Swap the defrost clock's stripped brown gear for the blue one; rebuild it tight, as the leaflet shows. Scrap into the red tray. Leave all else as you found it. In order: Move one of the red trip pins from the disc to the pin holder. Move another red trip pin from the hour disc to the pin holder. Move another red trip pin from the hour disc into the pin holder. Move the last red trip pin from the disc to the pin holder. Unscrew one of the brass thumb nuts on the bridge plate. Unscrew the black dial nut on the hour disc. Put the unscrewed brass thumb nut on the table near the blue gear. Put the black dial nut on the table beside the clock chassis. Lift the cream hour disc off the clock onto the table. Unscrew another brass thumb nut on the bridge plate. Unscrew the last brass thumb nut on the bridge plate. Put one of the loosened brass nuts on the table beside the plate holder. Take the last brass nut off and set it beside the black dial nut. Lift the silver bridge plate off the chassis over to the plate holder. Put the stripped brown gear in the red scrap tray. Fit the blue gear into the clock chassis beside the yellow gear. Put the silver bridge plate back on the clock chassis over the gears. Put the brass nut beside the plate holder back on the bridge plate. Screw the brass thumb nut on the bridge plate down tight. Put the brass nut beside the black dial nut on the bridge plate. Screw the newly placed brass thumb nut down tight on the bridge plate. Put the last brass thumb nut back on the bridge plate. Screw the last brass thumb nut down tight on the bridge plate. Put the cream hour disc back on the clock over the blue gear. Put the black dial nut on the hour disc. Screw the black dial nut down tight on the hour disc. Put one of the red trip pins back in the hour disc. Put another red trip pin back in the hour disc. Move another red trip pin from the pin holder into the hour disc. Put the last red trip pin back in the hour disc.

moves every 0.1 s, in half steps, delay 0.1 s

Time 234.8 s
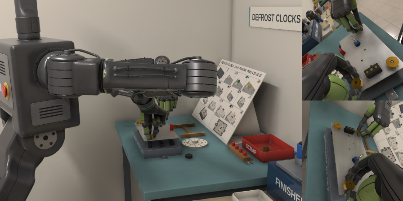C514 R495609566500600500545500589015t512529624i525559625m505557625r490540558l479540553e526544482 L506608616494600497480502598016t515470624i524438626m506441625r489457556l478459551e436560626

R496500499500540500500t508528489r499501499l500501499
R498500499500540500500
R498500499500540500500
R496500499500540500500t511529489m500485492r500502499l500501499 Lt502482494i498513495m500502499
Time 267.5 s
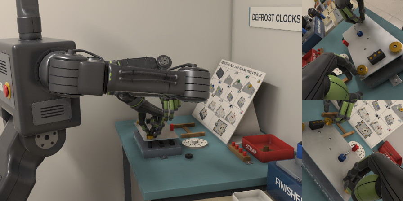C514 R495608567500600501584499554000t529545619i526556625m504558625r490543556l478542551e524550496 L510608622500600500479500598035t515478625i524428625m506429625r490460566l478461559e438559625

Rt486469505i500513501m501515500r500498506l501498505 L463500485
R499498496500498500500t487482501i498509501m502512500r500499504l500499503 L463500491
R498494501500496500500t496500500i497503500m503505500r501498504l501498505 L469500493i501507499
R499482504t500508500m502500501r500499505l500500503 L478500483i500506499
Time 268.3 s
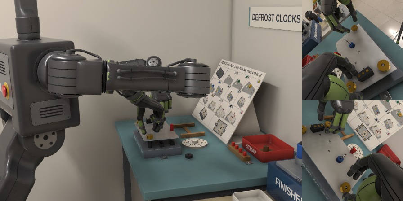C514 R497600567501600500582499557030t515525624i524568625m506571625r490540566l479539559e525543494 L501608615500600501479500598035t515478625i524429625m506429625r490460566l478461559e427565631

R578480545t500499500i500501500m500501500r500500501l500500501 L499498498m500499500
R589492550500498500500m500501500l500500501
R589494550m500502501r500500501l500500501
R587496551
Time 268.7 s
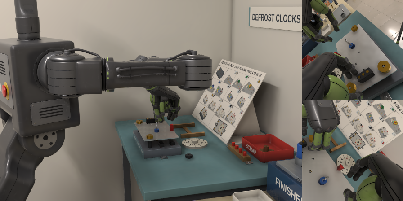C514 R514597577500600500582500557028t515526624i523568625m506570625r490540566l479539560e525541493 L502608615500600500479500598035t515478625i524428625m506428625r490460566l478461559e427565631

R585502551
R578520545502498499500
R568542539
R541566523
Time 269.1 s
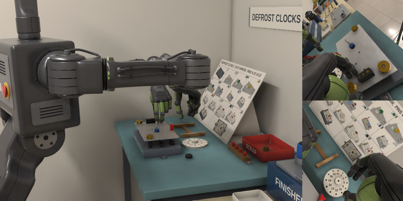C514 R530598586500600500582500558029t515525624i524569625m506569625r490540566l478539560e524541496 L502608615500600500479500598035t515478625i524428625m506428625r490460566l478461559e427565631

R516576509
R502564501
R496542499
R496520499500500500500
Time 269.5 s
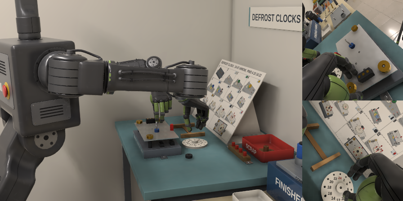C514 R536614590500600500581500558029t515525624i524569625m506569625r490540566l478539560e523550500 L502608615500600500479500598035t515478625i524428625m506428625r490460566l478461559e427565631

hold
hold
hold
hold
R497498495
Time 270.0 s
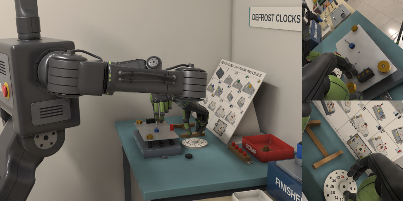C514 R536615590500600500581500558029t515525624i524569625m506569625r490540566l478539560e523550500 L502608615500600500479500598035t515478625i524428625m506428625r490460566l478461559e427565631

hold
hold
hold
R498504499500492500500
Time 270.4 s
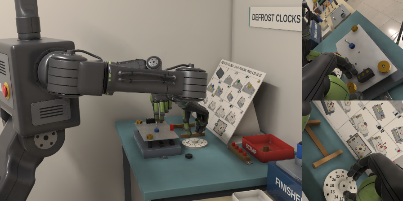C514 R536616589500600500581500558029t515525624i524569625m506569625r490540566l478539560e523550499 L502608615500600500479500598035t515478625i524428625m506428625r490460566l478461559e427565631

R500514500500484500500 L499498496
R501524498500478500500 L508500480
R501528498500472500500 L518500468
R502522499501474498500 L520498481
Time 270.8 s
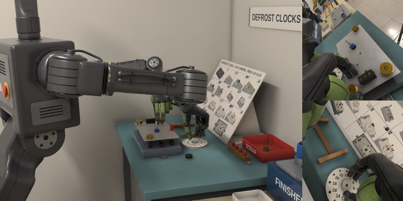C514 R536620589500600500573500568029t515525624i524569625m506569625r490540566l478539560e523552498 L503608612500600500479500598036t515479625i524428625m506428625r490460566l478461559e428566630

R502514499502482499500 L521496498
R501508498502490501500 L523498499t496494499
R499504498t500504500i500496500m500495500 L528498498t493492498
R499502498500498500500 L532496512t492489498
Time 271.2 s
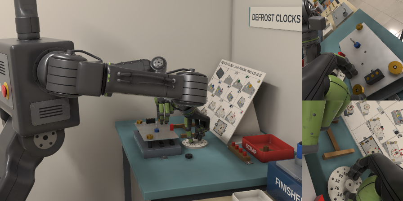C514 R536623590500600500564500577029t515525624i524569625m506569625r490540566l478539560e523553496 L507608612500600500479499598043t520486625i524428625m506428625r490460566l478461559e432564628

R499500498500498500500t500504500m500495500 L529496528t494487498
R499498496500496500500t500503500i500496500m500495500 L511496545t499495499
R499498498t500503500i500496500m500495500 L491496550t502501501
R498496499500498500500t500503500i500496500m500499499 L479496527t502504501
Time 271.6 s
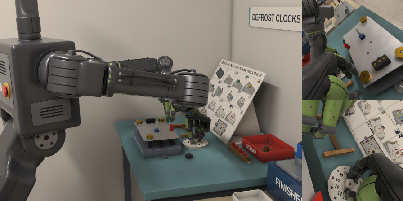C514 R537623589500600500562500578019t515529624i524563625m506563626r490540566l478539560e523553496 L512608621500600500479500598032t513475623i524428625m506428625r490460566l478461559e439559623

R496498501500496500500t500499500i500501500m500499499 L473498500t502503501
Rt500506498i500499499m500496498r500500499l501500499 L469498486e465514527
R499498498500498500500t501513497i499495499m500493498r500500497l501500497 L464500489
R497498497500496500500t501517495i499492498m500491497 L462500493i501504500
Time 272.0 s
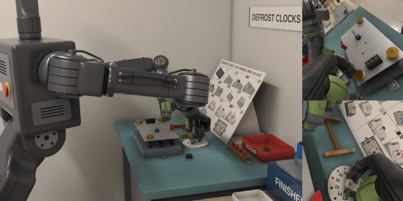C514 R537623589500600500561500579018t515530624i524563625m506562625r490540566l479539559e523553496 L508608620501600500479500598037t515478624i523423626m506428625r490460566l478461559e434561627

Rr500500497l501500497 L467500492i501507499
R498498501t501516495i499492497m499490496r500500497l501500497 L477500480i500507499
Rt500511497i499495498m499493497r500500497 L484500470i500503500m501504500
Ri499496499m499493498r500500497l500500498 L490498476i499499500
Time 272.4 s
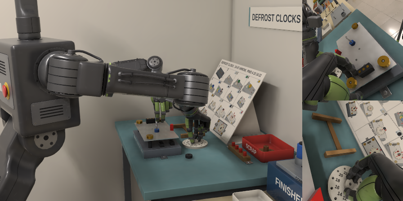C514 R536623589500600500560500580016t515531624i524561625m506562625r490540561l479539555e523553496 L502608616500600500479500598034t515478624i524430625m506427625r490460566l478461559e427565631

Rr500500497l500500498 Lm500501500
Rl500500498 L499498498
Rr500501497l500501498 Li500499500
hold
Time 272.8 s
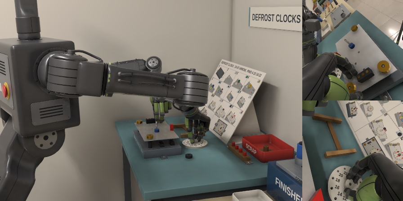C514 R536623589500600500560500580016t515531624i524562625m506562626r490540559l479539553e523553496 L502608615500600500479500598035t515478624i523429625m506429625r490460566l478461559e427565631

hold
L508498481
Rr499501499l500501499 L518498468
L521498479
L522496496
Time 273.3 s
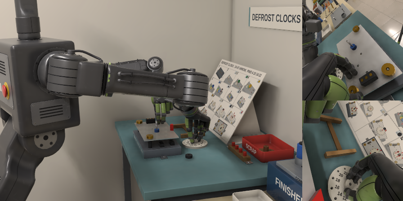C514 R536623590500600500560500580016t515531624i524562625m506562626r490541557l478541551e523553496 L504608611500600501479499598040t518483625i523428625m506428625r490460566l478461559e430565629

Rr500502499l500501500 L523498499t495494499
L526498497t493492499
L532496512t492490498
L531496528t492487498
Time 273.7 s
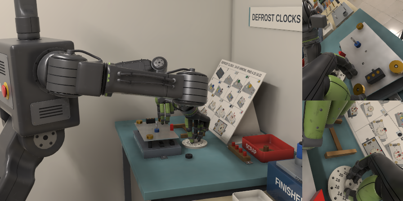C514 R536623590500600500560500580016t515531624i524562625m506562626r490543556l478542551e523553496 L508609613500600500479500598043t520486625i523428625m506428625r490460566l478461559e433563627

L513496546t498494499
L491496550t502501500
L477496527t503503501
L471498498t502503501
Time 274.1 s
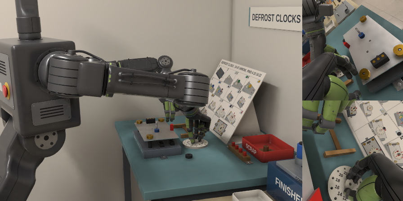C514 R537623589500600500560500580016t515531624i524562625m506562626r490543556l478542551e523553496 L512608621500600500479500598032t513475623i523428625m506428625r490460566l478461559e439558623

L471498487
L464500489
Rt500513496i499494498 L461500492i502502500
Rt500511497i499495498 L463500491i502506500
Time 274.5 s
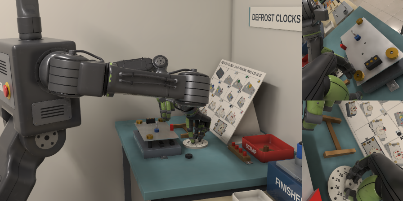C514 R537623589500600500560500580016t515531624i524562625m506562626r490543556l478542551e523553495 L507608620501600500479500598037t515478624i522423626m506428625r490460566l478461559e432562628

L473500479i501507500e479506513
L483500472
L494498477i499500500
L497498489i499499500
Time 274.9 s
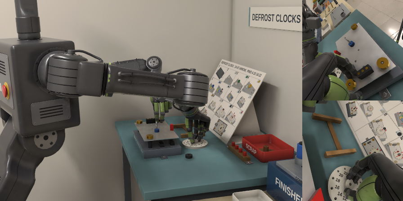C514 R536623589500600500560500580016t515530624i523561625m506562626r490543556l478542551e523553496 L502608615501600501479500598034t515478624i524430626m506428625r490460566l478461559e427565631

hold
hold
L500498500500494500500t500499500i500502500
L502498499500488500500t501493499i500505499m500503499
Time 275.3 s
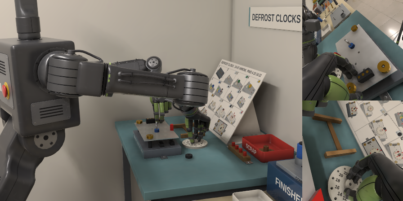C514 R536623589500600500560500580016t515530624i523561625m506562626r490543556l478542551e523553496 L502608615500600500479500598035t515478624i523429626m506428625r490460566l478461559e427565631

L502498499500480500500t500499500i500501500m500501500
L504498499500470500500t501491498i500505499m500504499r500500499l501500499
L504498501500466500500t500502500i500499500m500501500r500500501l501500500
L504498501500464500500
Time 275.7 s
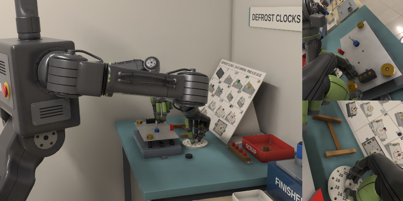C514 R536623589500600500560500580016t515530624i523561625m506562626r490543556l478542551e523553496 L503608615500600500465500594028t515474624i523432625m506430625r490460566l479461559e424566633

L504500499499462498500m500499501r500500501l500500501
L506500500499462498500
L506498500500464500500
L506498500500468500500
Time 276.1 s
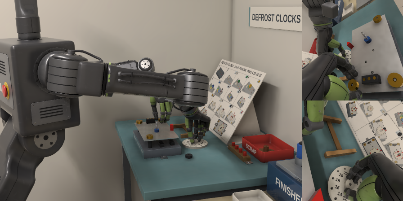C514 R536623589500600500560500580016t515530624i523561625m506562626r490543556l478542551e523553496 L504609615500600500437500578030t515476624i523431625m506430625r490460566l479461560e417569635

L504498499500476500500
L500498500500484500500t500496500i500504500m500505500
hold
L499498498500500500500t500496500i500504500m500505500
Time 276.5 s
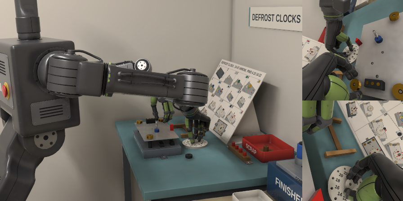C514 R536623589500600500560500580016t515530624i523561625m506562626r490543556l478542551e523553496 L505609616500600500426500567027t515474624i523433625m506433626r490460566l479461560e415569636

L499498498500504500500t500501500i500504500m500505500
Li500504500m500505500
L501500498501504498500i500504500m500503500
L498500499500504500500i500504500m500500499
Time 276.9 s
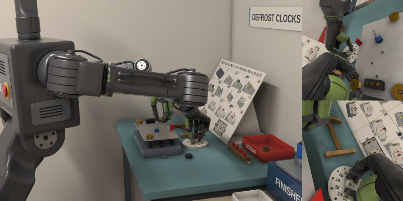C514 R536623589500600500560500580016t515530624i523561625m506562626r490543556l478542551e523553496 L505609616500600500427500568022t515474624i523437625m506437626r490460566l479461560e416569636

L498500499500504500500i500505500
Lt500494499i500502499m500504499
Lt501482496i499507497m500510497r500500497l500499498
Lt503471490i498512495m499514494l501500497
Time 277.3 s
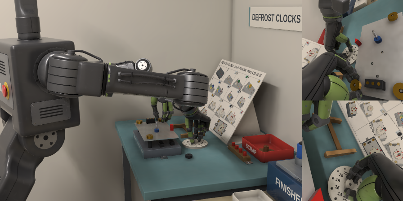C514 R536623589500600500560500580016t515530624i523561625m506562626r490543556l478542551e523553496 L506609615501600500428501570020t515474624i524440625m506439625r490460566l479461560e416569635

Lt503471490i498513495m499514494r500500497l501500497
Lt504470488i497514494m499515492r500500497l501499497
Lr500500497l501500497
L499498498500502500500r500500497l500500498
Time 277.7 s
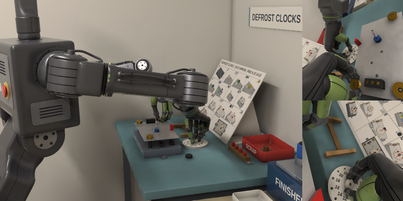C514 R536623589500600500560500580016t515530624i523561625m506562626r490543556l478542551e523553496 L505609616500600500429500570016t515471624i524441625m506440625r490460563l479461556e416569635

Lr500500497l500500498
L498498499500502500500
L498498499500506500500r500499497l500499498
L498498499500518500500
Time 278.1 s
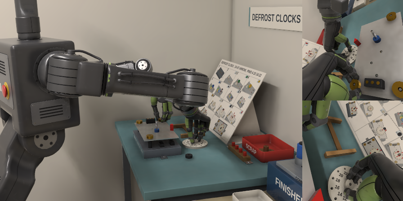C514 R536623589500600500560500580016t515530624i523561625m506562626r490543556l478542551e523553496 L505609616500600500430500571016t515471624i523441625m506440625r490460559l479460554e416569635

L498498499500532500500
L499498498500538500500t503472489i498515494r500499499l500499499
L497498497502538501500
L497498497502538501500
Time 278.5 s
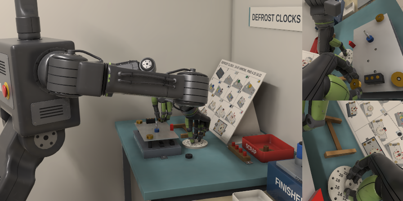C514 R536623589500600500560500580016t515530624i523561625m506562626r490543556l478542551e523553496 L506609616500600500448500586016t518471624i523440625m506441624r490459557l478459552e423567633

L496498499500540500500t498472489m500513494r499499499l500499499
L494498498500540500500
Rt499511497i500496499 L494498498502538501500
L494498498502534501500
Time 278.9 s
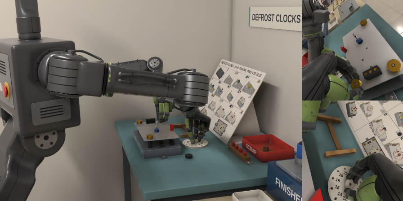C514 R537623589500600500560500580016t515530624i523561625m506562626r490543556l478542551e523553496 L506609616500600500472500596015t520471624i524440625m506442624r490458556l478458551e429565630

L494498498500530500500t495472489r500499500
L494498500500522500500
L494498500502514501500
L494498500502510501500t493472488
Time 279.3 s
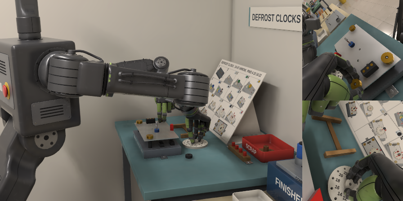C514 R537623589500600500560500580016t515530624i524561625m506562626r490543556l478542551e523553496 L506609616501600500493500600015t520471624i524440625m507442624r490457556l478458551e435562626

L496498501502510501500
L496498501500510500500
Rt500512497i499495499 L494498500500508500500
Rt500513496 L494498500502510501500t492472488
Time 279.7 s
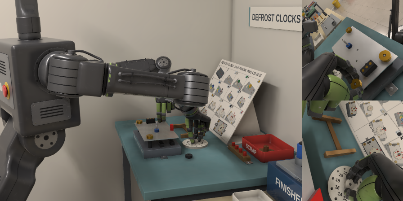C514 R537623589500600500560500580016t515530624i524561625m506562626r490543556l478542551e523553496 L506609616501600500500500600015t520471624i524440625m507442624r490457556l478458551e437561625

Rm500492497 L496498501502510501500
L496498501502510501500
L494498500502510501500t490472489
L494498500500510500500
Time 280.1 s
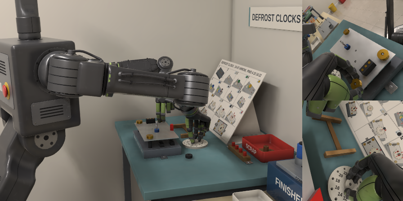C514 R537623589500600500560500580016t515530624i524561625m506562626r490543556l478542551e523553496 L506609615500600500506500600015t520471623i524440625m507442624r490457556l478458551e439560623

L496498501500510500500
L496498501502510501500i498514494
L496498499500498500500
hold
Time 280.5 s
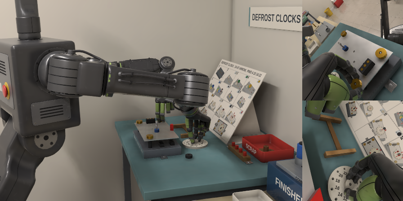C514 R537623589500600500560500580016t515530624i524561625m506562626r490543556l478542551e523553496 L506609615500600500513500599016t519471624i524440625m507442624r490457556l478458551e441559621

Lt491471488i497514495m499511495
hold
hold
R498482499
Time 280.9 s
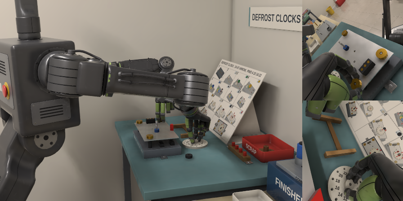C514 R536623589500600500560500580016t514530624i524561625m506562626r490543556l478542551e523553496 L506609616500600500509500600016t517471624i524439625m506442624r490457556l478458551e440559622

R498464499
R498438499
R497416497t502513496 Lt491472488m500512494
R493402496t502515496i499494498m500491496
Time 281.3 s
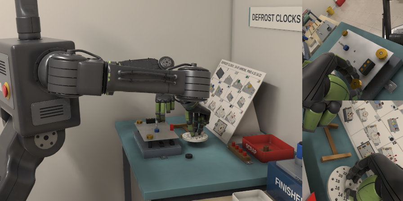C514 R536614589500600500560500580016t514530624i524561625m506562626r490543556l478542551e524549495 L506609616500600499509501600016t517471624i524439625m506442624r490457556l478458551e440559622

R488402492500502500500t502516495i498493498m500490496
R477424487500512500500 Lt503476491i497515494
R463452483500522500500 Lt515485496i497516495m498512495
R454478480500530500500m499491496 Lt513491498i497515495
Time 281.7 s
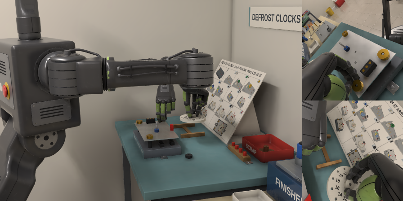C514 R533596587500600501564499576016t515531624i523561625m507562626r490543556l478542551e525539492 L506609614500600499510501599000t504450615i524444624m507446623r490457556l478458551e440560622

R453492477498534501500 Lt513491498i497515495m499513495
R449496474498534501500 Lt512489497i496516494m500516493
R445498473500534500500 Lt512488496i496517494m499517492
R444500473500536500500 Lt512488495i496518493
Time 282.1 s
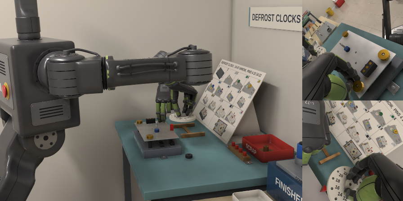C514 R523594581500600501581500558016t515531624i523561625m506561626r490543556l478542551e525537493 L506608614501600499511501599000t506449617i523444625m506445626r490457556l478458551e441559622

R444500473500536500500 Lt512487494i496519492m498518490
R445498473500536500500 Lt512486494i496520492m496519490
R445500473498536501500 L493502510
R447500476498534501500
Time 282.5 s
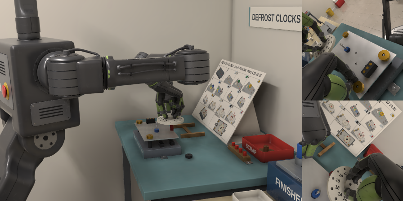C514 R510594574500600501595500531016t515531624i523561625m506561626r490543556l478542551e523538500 L506608614501600499511501599000t506450618i520445626m508446626r490457556l478458551e441559622

R452500479499530502500e490494533 Lt512484493i499520491m496519489e502498499
R463500485500522500500e492484525
R476498489498514499500e495482515
R487498496 Lm496520489
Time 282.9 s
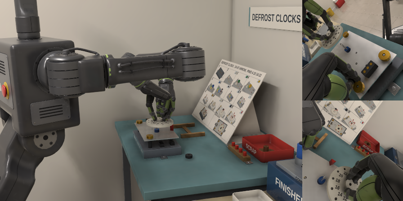C514 R503595570500600501599500515016t515531624i523561625m506561626r490543556l478542551e522537505 L506608614501600499511501599000t507449618i524446626m508446627r490457556l478458551e441559621

hold
Li494519492
hold
Lt511484492
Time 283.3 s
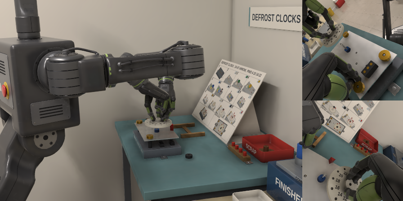C514 R502595570500600501599500513016t515531624i523561625m506561626r490543556l478542551e521536506 L506608614501600499511501599000t507449618i528448626m507446627r490457556l478458551e441559621

Lm497521488
R497498503
R496498505
R496498505 Li491516493
